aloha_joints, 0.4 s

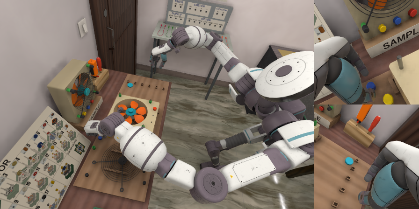R joints 153 88 -94 123 73 -87 53, 620 -490 1017, -1 -1 -100, 94 -35 0, 13, tips 22 34 153, 23 82 154, 9 54 93. L joints 124 15 -82 61 74 -59 30, 999 -72 873, -5 -13 -99, -94 35 0, 19, tips 21 -30 153, 23 -85 155, 9 -54 93. Torso joints 266. Base. Camera 860 443 1697, -20 -64 -74, -98 17 11
[2.162, 0.265, -1.426, 1.061, 1.284, -1.025, 0.519, 0.16, 0.021, -0.030, 0.153, 0.023, -0.085, 0.155, 0.009, -0.054, 0.093, 2.664, 1.537, -1.632, 2.141, 1.266, -1.517, 0.925, 0.11, 0.022, 0.034, 0.153, 0.023, 0.082, 0.154, 0.009, 0.054, 0.093, 0.266, 0.000, 0.000, 0.000]

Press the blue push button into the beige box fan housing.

[2.155, 0.270, -1.426, 1.069, 1.278, -1.019, 0.524, 0.16, 0.022, -0.030, 0.153, 0.023, -0.086, 0.155, 0.009, -0.054, 0.094, 2.663, 1.536, -1.633, 2.140, 1.266, -1.517, 0.924, 0.11, 0.022, 0.034, 0.153, 0.023, 0.081, 0.154, 0.009, 0.054, 0.093, 0.266, 0.000, 0.000, 0.000]
